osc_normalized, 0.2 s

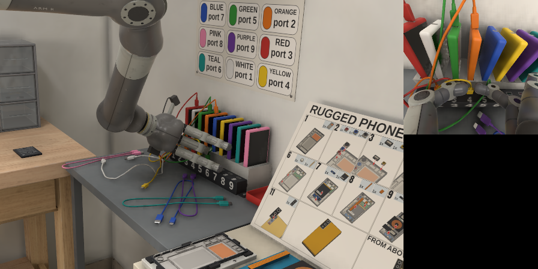R 755 -135 66, 80 -37 -47, -39 -92 7, 11, tips 0 -18 157, 30 122 160, 0 17 160, -30 121 160. Base. Camera -263 -810 473, 80 53 -29, 56 -83 4

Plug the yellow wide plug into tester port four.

[-0.102, 0.045, 0.073, 0.065, 0.165, 0.055, 0.80, 0.000, -0.007, 0.002, 0.000, 0.000, 0.000, 0.000, -0.011, 0.000, 0.000, 0.012, -0.006, 0.000, 0.000, 0.000]
